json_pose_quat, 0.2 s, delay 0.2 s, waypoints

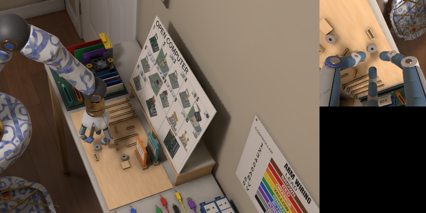R 415 -120 66, 0 1 -100, -49 87 0, 32, tips 0 -24 146, 21 12 146, -21 12 147. Base. Camera 121 -1083 1516, 29 55 -78, 91 -40 6
{"arm": {"position": [0.415, -0.120, 0.066], "rotation": [0.001, -0.254, 0.967, 0.002], "gripper": 0.032, "thumb": [0.000, -0.024, 0.146], "index": [0.021, 0.012, 0.146], "middle": [-0.021, 0.012, 0.147]}, "base": [0.000, 0.000, 0.000]}

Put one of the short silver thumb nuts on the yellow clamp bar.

{"arm": {"position": [0.412, -0.127, 0.048], "rotation": [0.000, -0.254, 0.967, 0.000], "index": [0.020, 0.012, 0.146], "middle": [-0.020, 0.012, 0.147]}}
